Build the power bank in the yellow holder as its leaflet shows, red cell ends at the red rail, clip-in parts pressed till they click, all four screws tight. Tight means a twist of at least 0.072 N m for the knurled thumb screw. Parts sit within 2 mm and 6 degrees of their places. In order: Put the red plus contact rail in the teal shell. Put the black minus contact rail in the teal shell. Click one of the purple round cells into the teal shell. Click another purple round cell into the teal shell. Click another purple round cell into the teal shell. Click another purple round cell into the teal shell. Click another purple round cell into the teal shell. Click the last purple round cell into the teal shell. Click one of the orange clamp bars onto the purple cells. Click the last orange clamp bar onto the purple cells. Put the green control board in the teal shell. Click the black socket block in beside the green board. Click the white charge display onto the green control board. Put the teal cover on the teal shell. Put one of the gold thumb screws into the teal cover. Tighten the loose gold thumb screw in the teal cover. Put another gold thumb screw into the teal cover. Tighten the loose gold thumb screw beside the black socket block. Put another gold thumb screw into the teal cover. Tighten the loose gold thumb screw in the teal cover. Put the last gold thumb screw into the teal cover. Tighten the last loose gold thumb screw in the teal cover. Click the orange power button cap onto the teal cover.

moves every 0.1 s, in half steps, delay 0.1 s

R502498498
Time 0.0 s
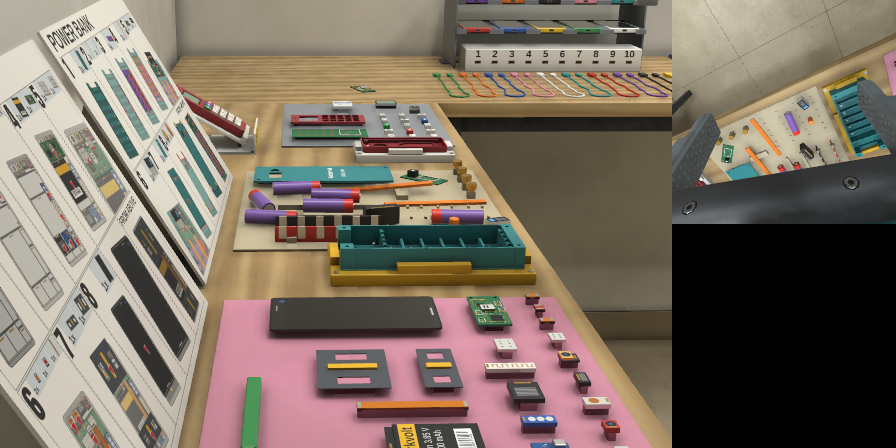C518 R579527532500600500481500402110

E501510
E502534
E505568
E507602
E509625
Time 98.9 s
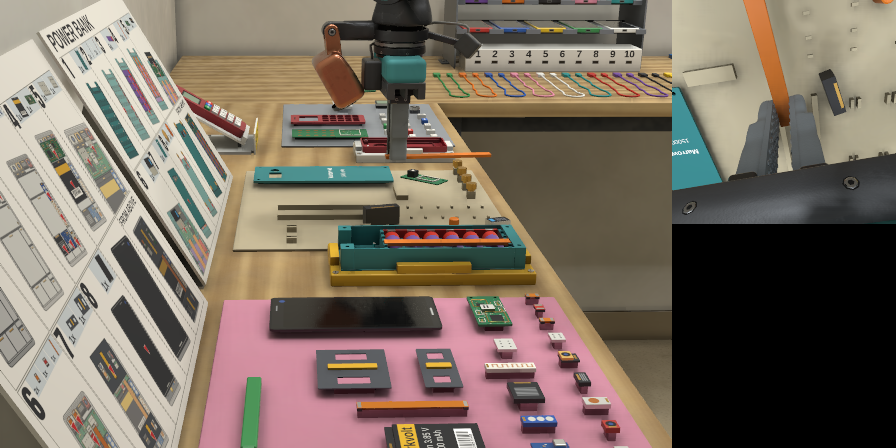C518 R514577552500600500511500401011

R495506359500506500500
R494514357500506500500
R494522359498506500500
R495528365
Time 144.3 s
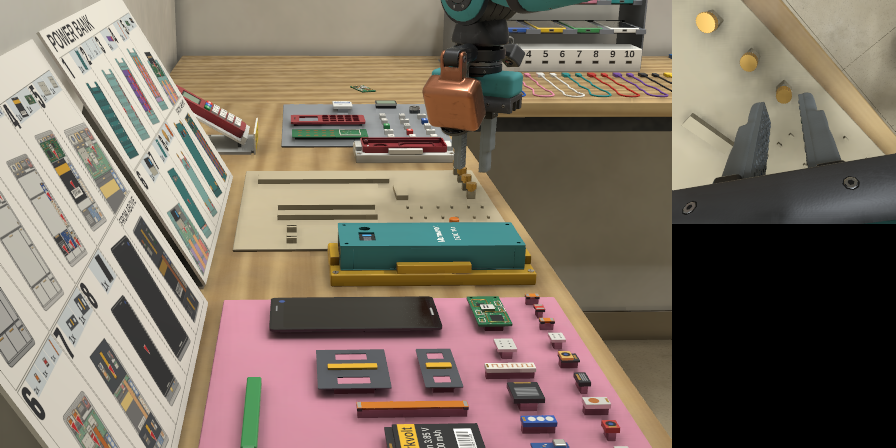C518 R541587575500600500589500453024

hold
hold
hold
R503502496
R503510496
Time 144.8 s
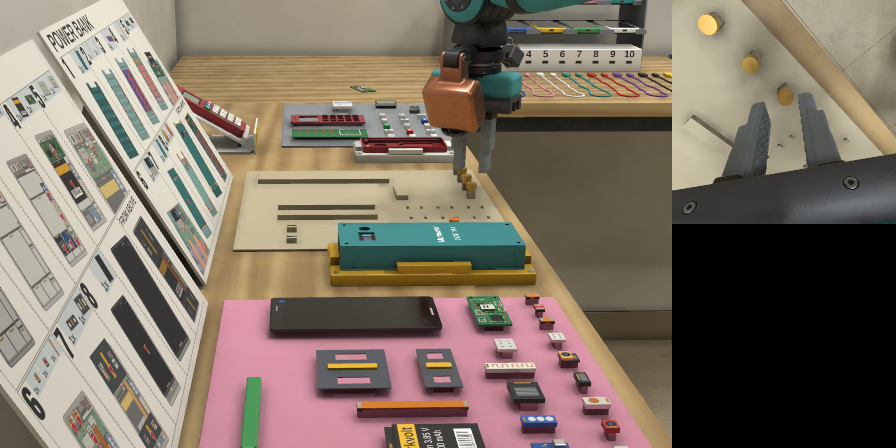C518 R541587575500600500589500454024

R503524496
R503536496
R503532496
hold
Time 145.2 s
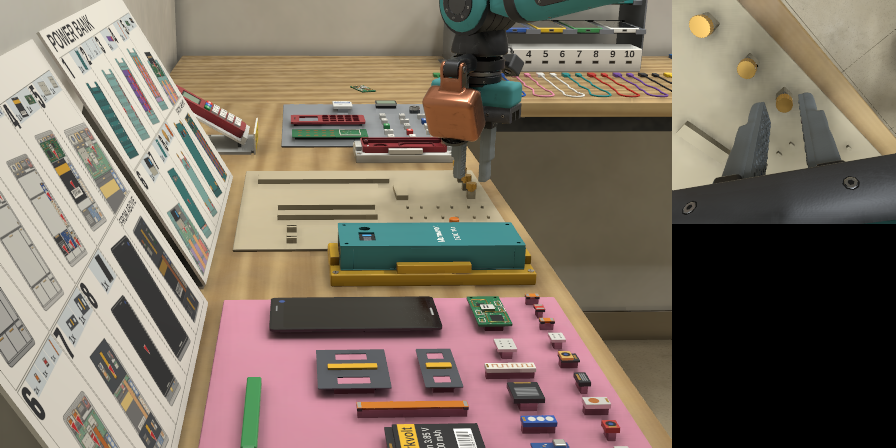C518 R541592575500600500589500454024

hold
hold
R502498499500500500476
hold
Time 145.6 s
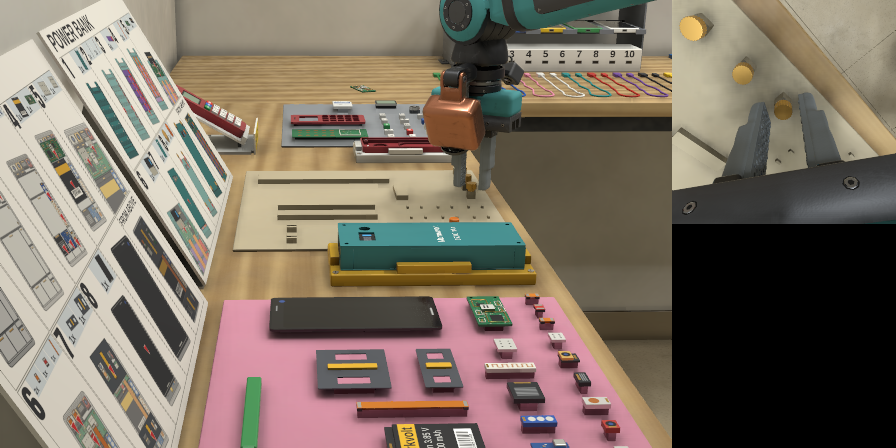C518 R541593575500600500589500454013

hold
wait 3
R501484497
R501466497
R499438494501498502500
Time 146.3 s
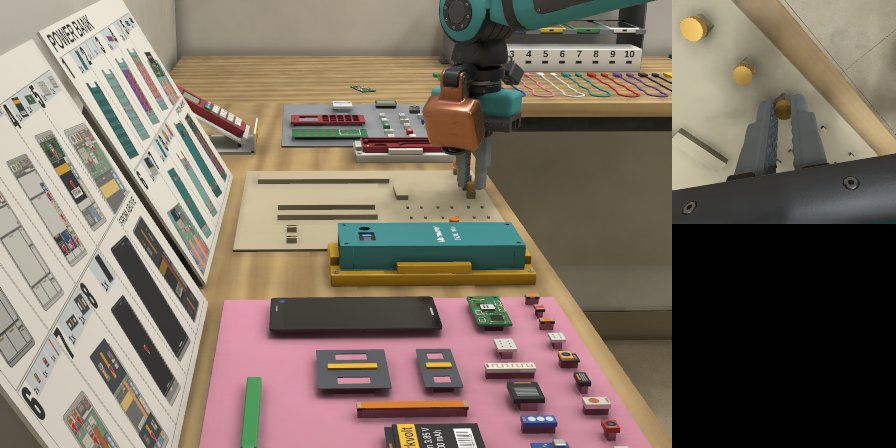C518 R541593575500600500589500454012

R496414488501496502500
R487400471500488500500
R474400450500478500500
R458420420500464500500
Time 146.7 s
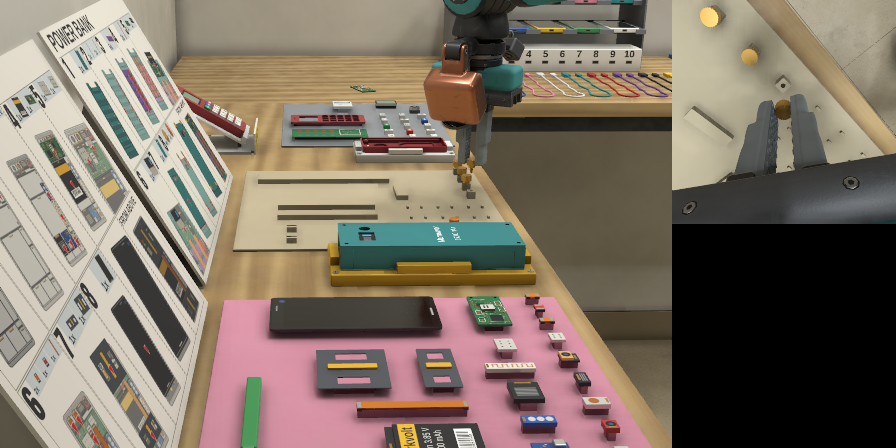C518 R540581573500600500590500456012

R446446397500454500500
R435474378500444500500
R428492368500440500500
R426502364500438500500
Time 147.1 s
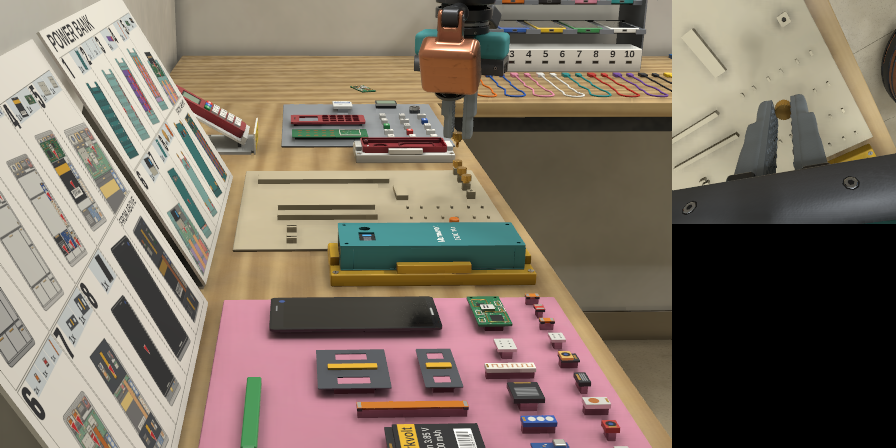C518 R530573556500600500599500483012

R426508363500438500500
R426508362500438500500
R425508362500436502500
R424508362498436502500
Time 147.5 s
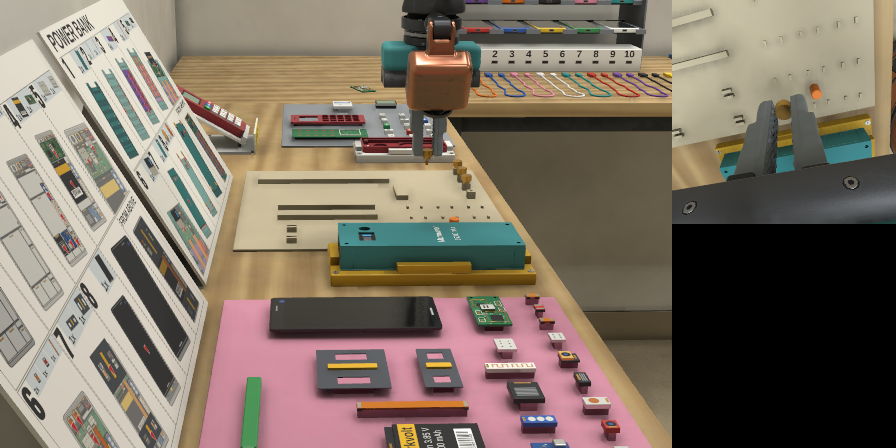C518 R519574535500600501599500516012

R425512362498436500500
R427516364498438500500
R429520370500440500500
R436528382499448502500
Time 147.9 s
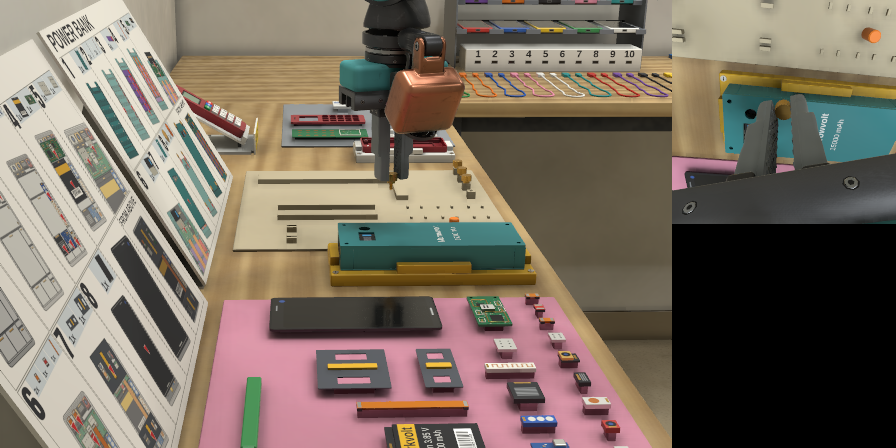C518 R507577515500600500588499548012

R447534401499456502500
R462532426499468502500
R475526450500478500500
R487514472500486500500
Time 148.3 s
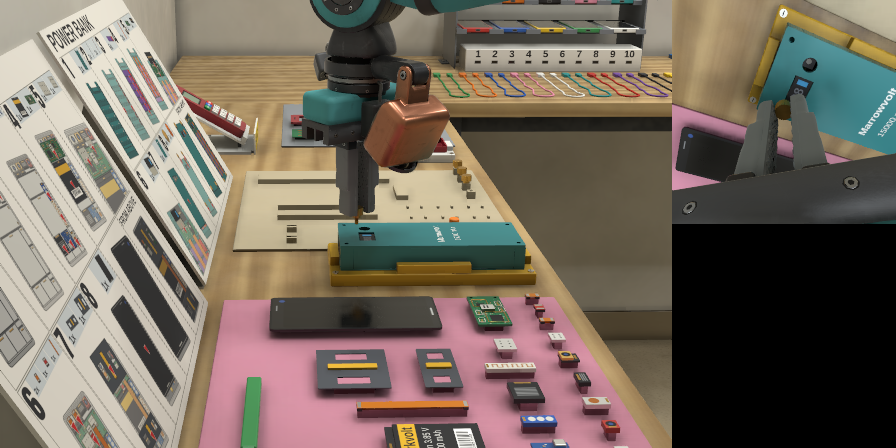C518 R500582502500600500577500564012

hold
hold
hold
hold
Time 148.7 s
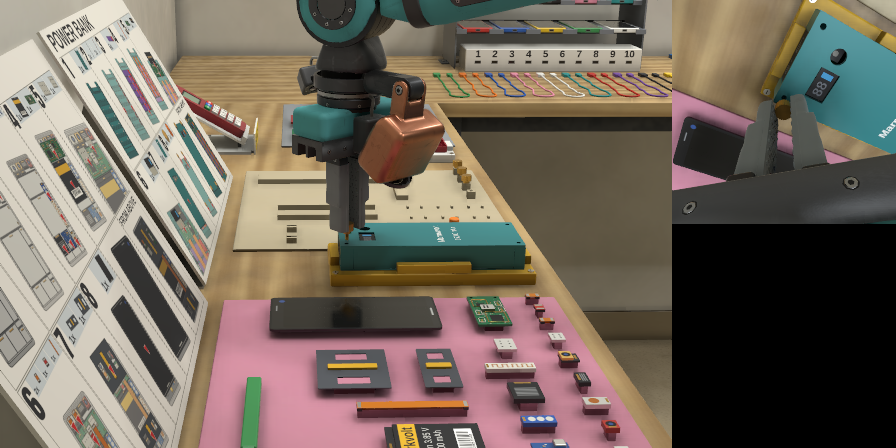C518 R499583500500600500574500567012

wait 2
R501498499
R500502500
R500506500
R501510501
R503512500
R504510498
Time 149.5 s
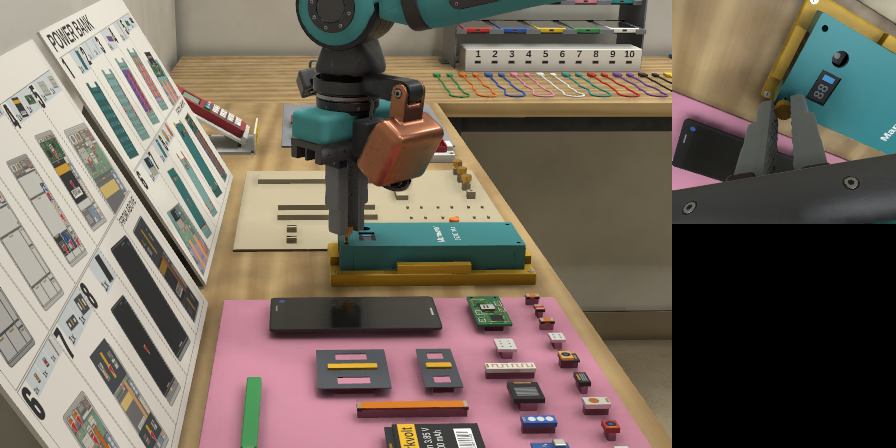C518 R499584500500600500574500567012

R503506497
hold
hold
R501500499500546500500
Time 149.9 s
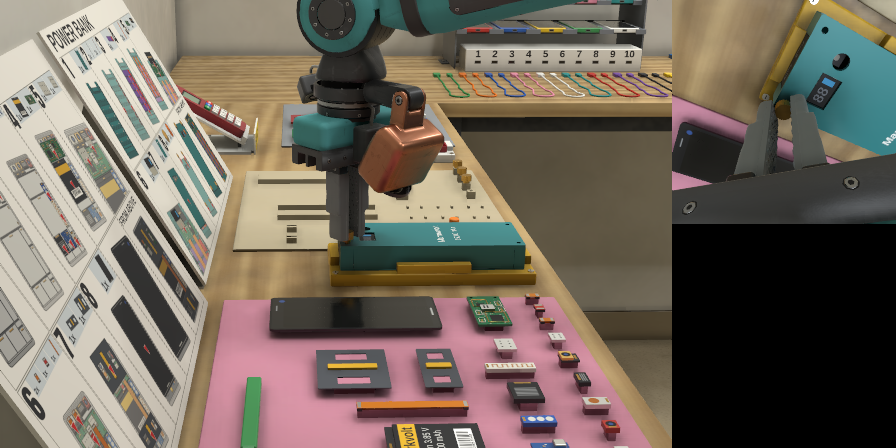C518 R499585500500600500574500567012

R501500499500592500500
R501500498500632500500
R501500498499648502500
R501500498499654502500
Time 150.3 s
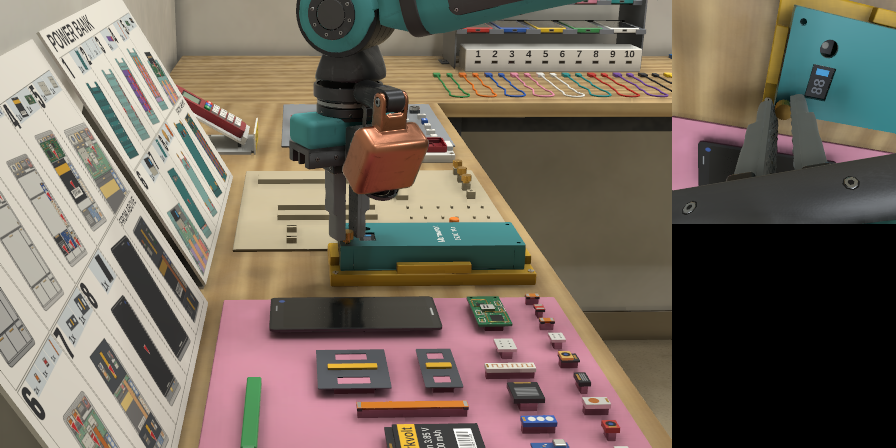C518 R499585500500600500596500529012

R502500498500654500500
R502500498500656500500
R502500498500656500500
R501500497500656500500
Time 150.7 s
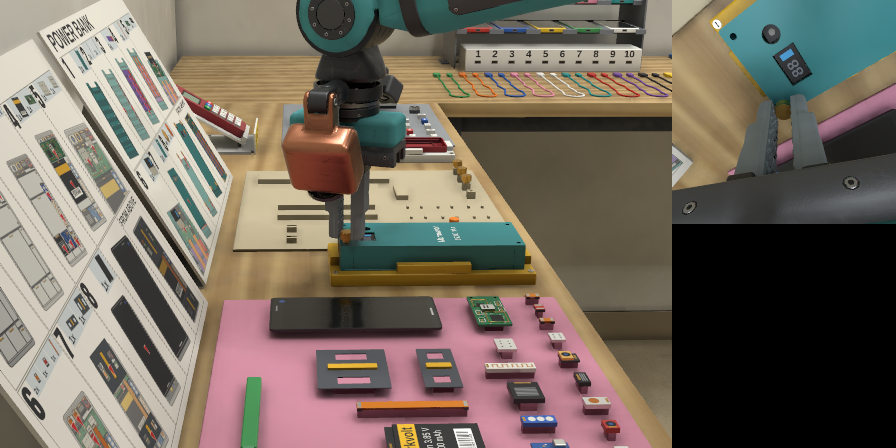C518 R499585500500600500587500451012

R502500499500656500500
R501500499500656500500
R501500498500656500500
R503500499500656500500
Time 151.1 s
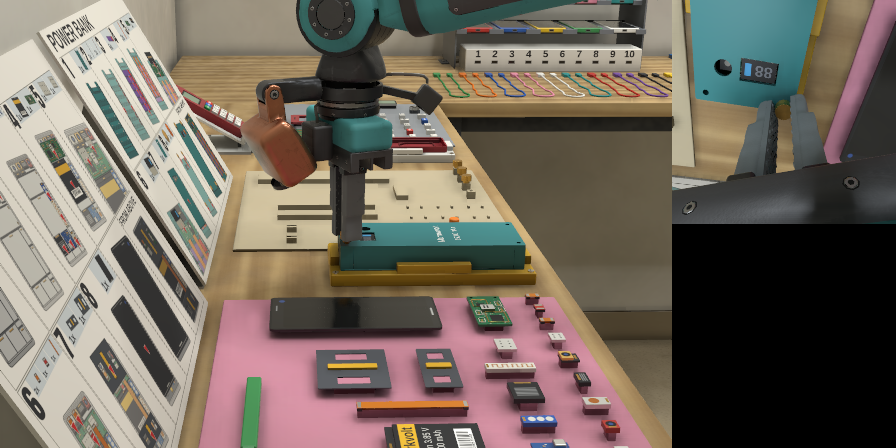C518 R499585500500600500524500403012

R502500498500656500500
R502500498500656500500
R501500498500656500500
R501500497500656500500
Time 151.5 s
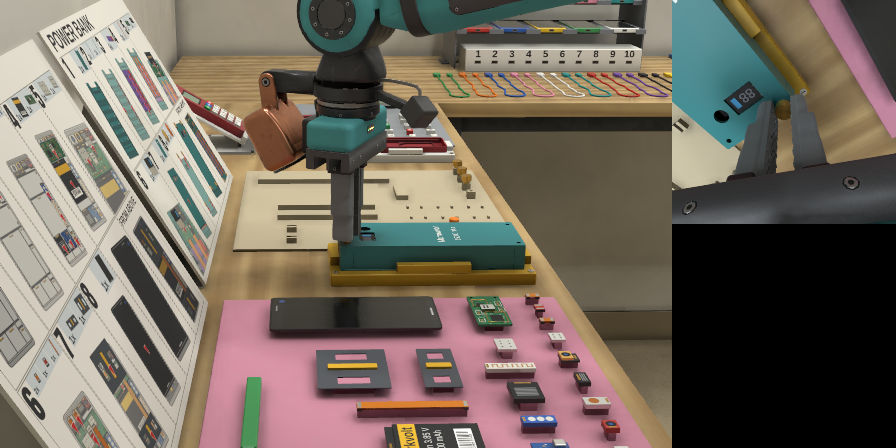C518 R499586500500600500446500416012

R502500499500658500500
R501500498500658500500
R501500498500656500500
R501500498500656500500
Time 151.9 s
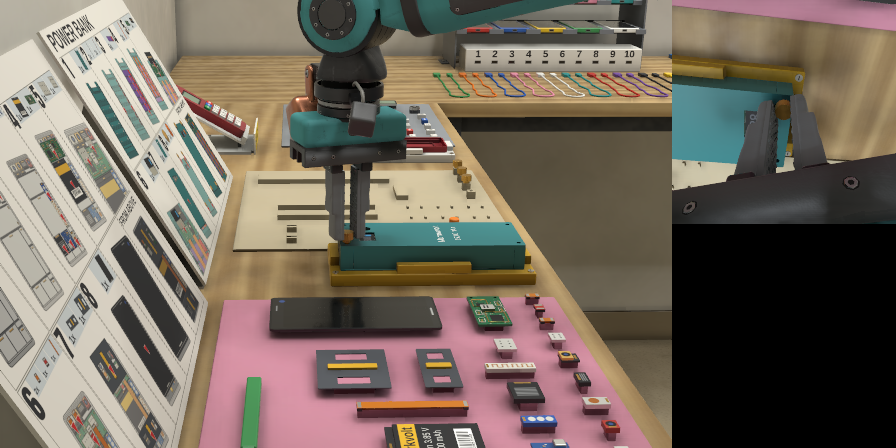C518 R499586500500600500402500483012

R502500498500656500500
R502500498500656500500
R501500497500656500500
R501500497500656500500
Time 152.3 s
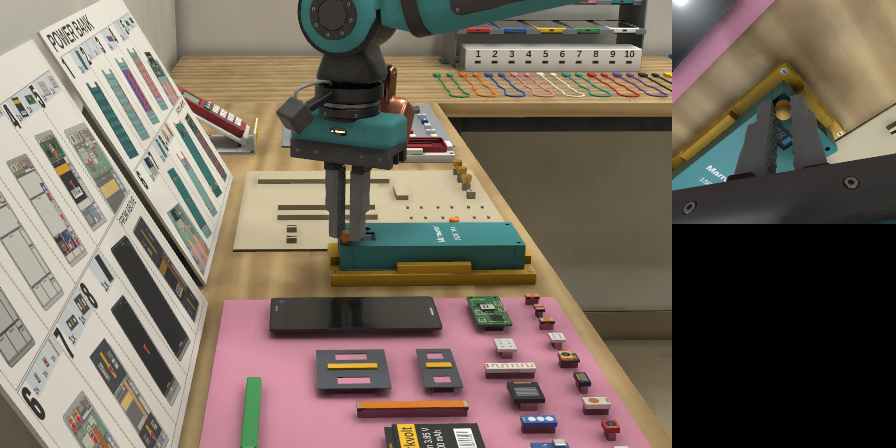C518 R499586500500600500420500560012

R501500499500656500500
R501500498500628500500
R501500498498584499500
hold
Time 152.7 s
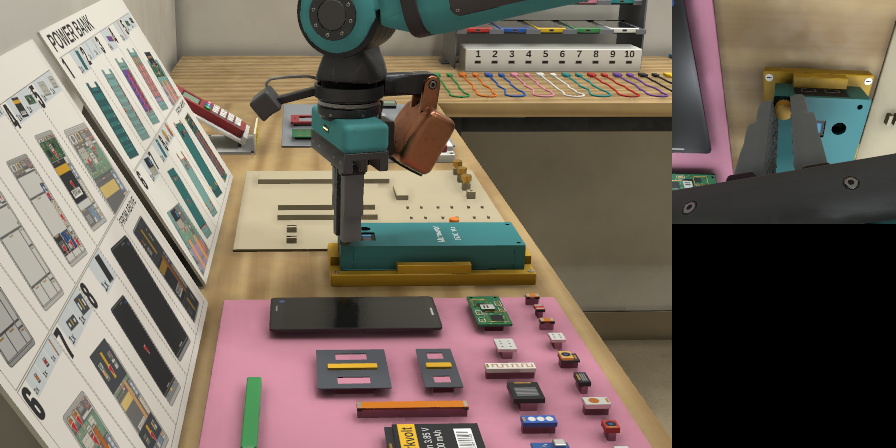C518 R499586500500600501483499599012

hold
R500500498500506500500
hold
hold
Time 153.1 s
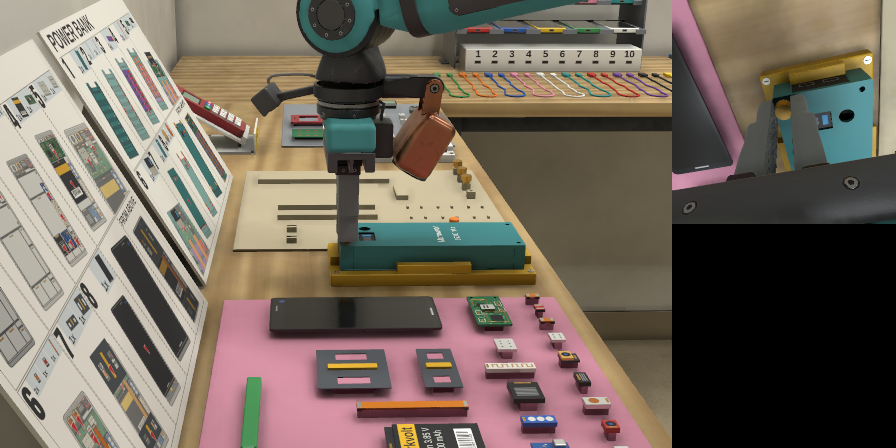C518 R499586500500600500494500600012

R502498498
hold
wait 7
R502498498500500500510
R502498498500500500509
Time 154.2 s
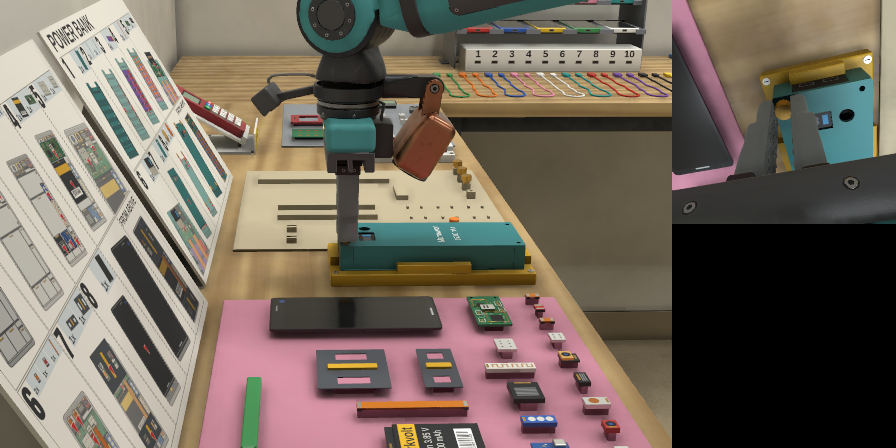C518 R499586500500600500495500600022

hold
hold
R500496498500486500500
R500498498500446500500
R500498498500402500500
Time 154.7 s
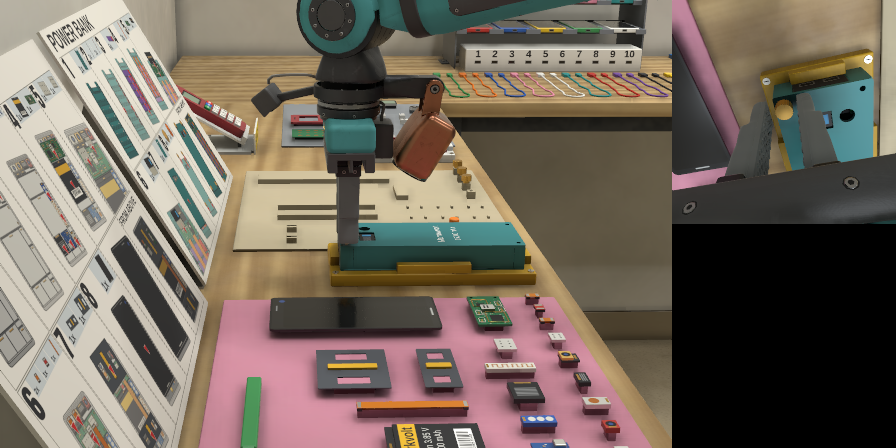C518 R499586500500600500492500600021

R502498498500370502500
R502498499499354502500
R503498499500348500500
R501496498500346500500
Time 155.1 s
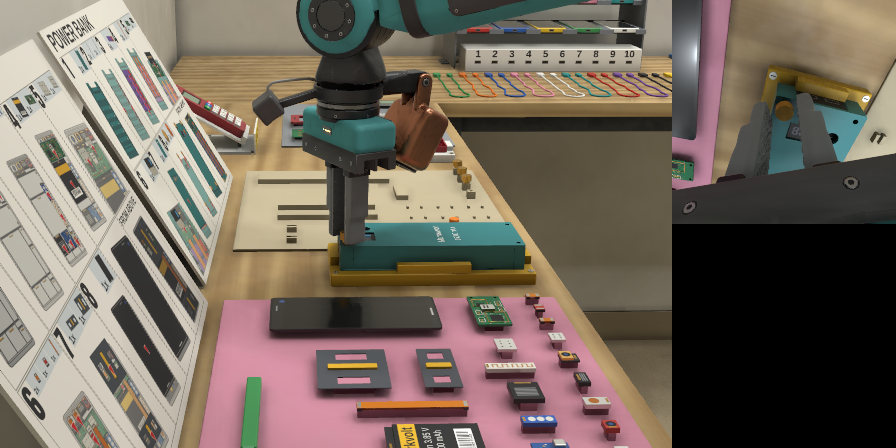C518 R499586500500600500433500574021

R501496499501346501500
R502496499501346502500
R502496499501346502500
R502498498500344500500
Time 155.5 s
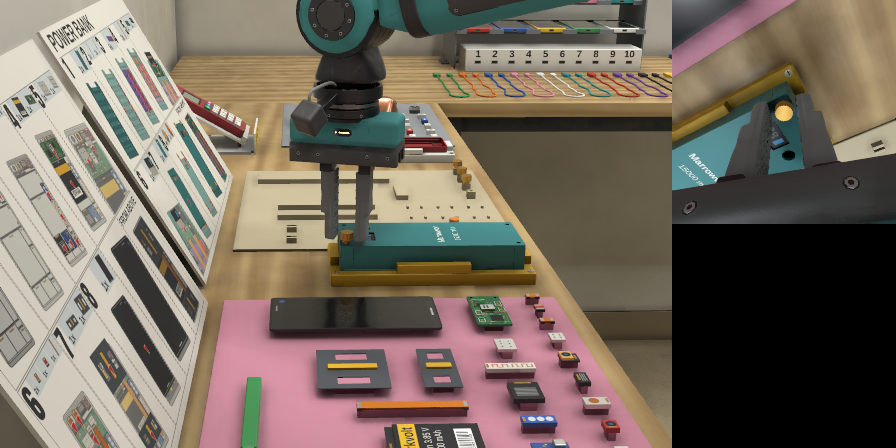C518 R499586500500600500400500503021

R502498498500344500500
R502498499500344500500
R501496498500346500500
R501496498500346500500
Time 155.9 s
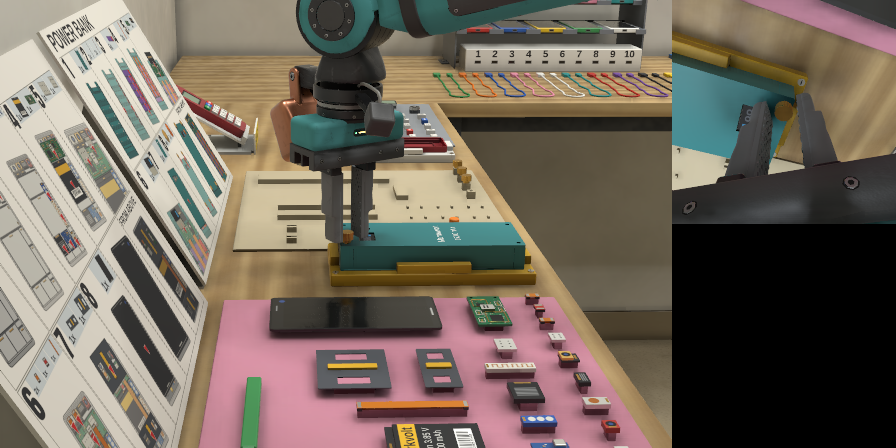C518 R499586500500600500438500422021

R502496499500346500500
R502498499501346502500
R502498499501346502500
R502498498500344502500
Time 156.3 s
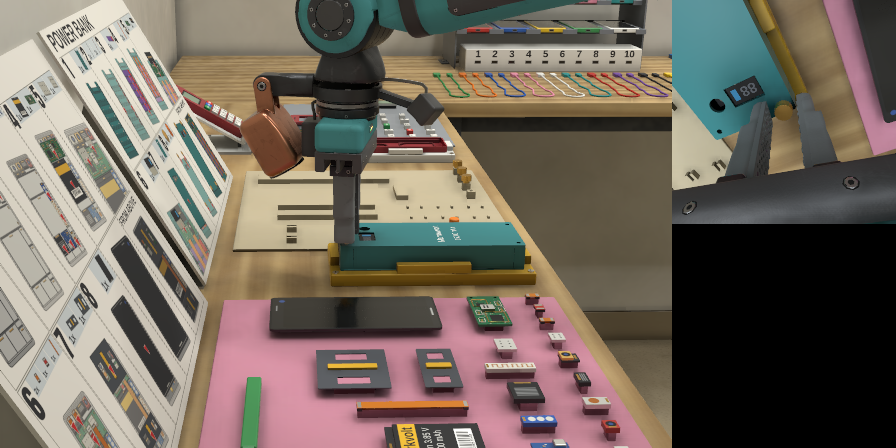C518 R499586500500600500504500400021

R502496498500344500500
R501496498500344500500
R501496498500346500500
R501496499500346500500
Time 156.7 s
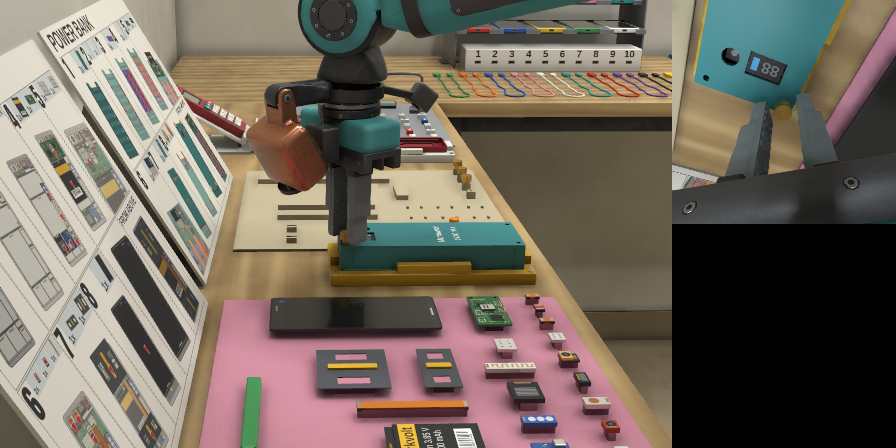C518 R499586500500600500582501443021

R502498499500346500500
R502498499500346500500
R502498500500346500500
R500496500500348500500
